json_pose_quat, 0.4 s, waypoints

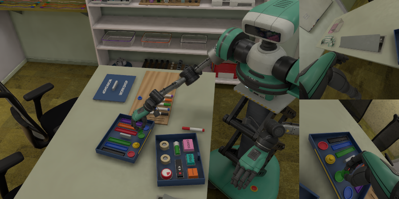R 612 -322 77, -1 -1 -100, 87 -49 0, 6, tips 15 37 124, 24 57 125, 6 58 126, -10 42 56, -22 42 51. L 552 294 246, 1 0 -100, -100 0 -1, 96, tips 15 12 123, 21 -106 124, 4 -106 125, -13 -107 122, -28 -104 102. Base. Camera 1216 642 1196, -45 -63 -63, -78 62 -6
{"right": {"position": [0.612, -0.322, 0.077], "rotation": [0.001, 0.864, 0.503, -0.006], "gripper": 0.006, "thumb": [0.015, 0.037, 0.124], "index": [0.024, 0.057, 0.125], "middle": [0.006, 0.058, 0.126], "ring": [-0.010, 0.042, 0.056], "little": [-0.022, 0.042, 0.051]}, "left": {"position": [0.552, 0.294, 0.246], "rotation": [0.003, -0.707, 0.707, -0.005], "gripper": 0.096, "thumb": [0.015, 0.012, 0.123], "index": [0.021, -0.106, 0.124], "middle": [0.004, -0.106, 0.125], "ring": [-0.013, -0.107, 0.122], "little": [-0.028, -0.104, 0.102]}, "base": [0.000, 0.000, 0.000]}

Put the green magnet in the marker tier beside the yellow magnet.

{"right": {"position": [0.612, -0.322, 0.073], "rotation": [0.000, 0.864, 0.503, -0.002], "gripper": 0.000, "thumb": [0.015, 0.050, 0.120], "index": [0.023, 0.051, 0.123], "middle": [0.006, 0.051, 0.122], "ring": [-0.011, 0.043, 0.056]}}
